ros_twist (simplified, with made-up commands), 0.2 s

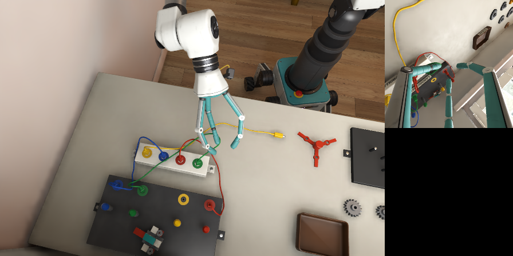R 486 -564 915, 70 13 -70, 68 18 71, 48, tips 0 -31 200, 26 15 200, -26 15 200. Base. Camera 690 -656 1556, -38 3 -93, 11 99 -1

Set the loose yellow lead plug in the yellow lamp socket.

twist: {linear: {x: -0.076, y: 0.254, z: -0.058}, angular: {x: 0.78, y: 0.15, z: 0.37}}
gripper: {position: 0.047}
thumb: {thumb_x: 0.000, thumb_y: 0.000, thumb_z: 0.000}
index: {index_x: 0.000, index_y: 0.000, index_z: 0.000}
middle: {middle_x: 0.000, middle_y: 0.000, middle_z: 0.000}
cmd_vel: {linear: {x: 0.000, y: 0.000}, angular: {z: 0.00}}
